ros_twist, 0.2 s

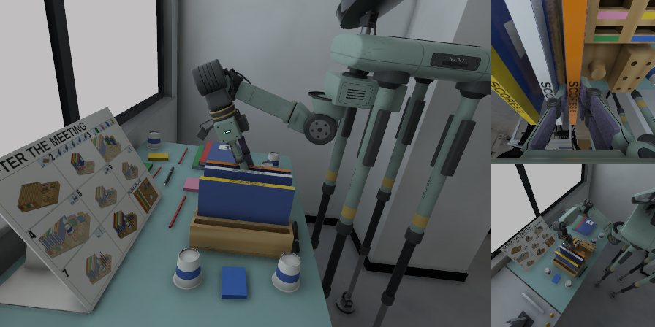R 469 291 944, -43 -2 -90, 2 -100 1, 17. Base. Camera 460 983 1269, 1 -91 -41, -99 -6 10

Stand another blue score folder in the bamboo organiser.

twist: {linear: {x: 0.000, y: 0.000, z: 0.000}, angular: {x: 0.00, y: 0.00, z: 0.00}}
gripper: {position: 0.031}
cmd_vel: {linear: {x: 0.000, y: 0.000}, angular: {z: 0.00}}
